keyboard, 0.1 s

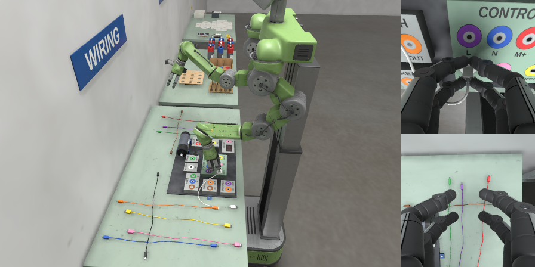R -185 802 1631, -41 91 3, 8 0 100, 30, tips 18 -23 147, 18 23 147, -18 23 147, -18 -23 147. L 85 1063 1137, 31 95 -4, 8 1 100, 0, tips 18 8 146, 18 -7 146, -18 -10 147, -18 10 147. Base. Camera 1925, 0 59 81, 100 0 0

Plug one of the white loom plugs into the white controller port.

L> r1 z12 thumb 0 2 1 index 0 -2 0 middle 0 -2 0 ring 0 2 0
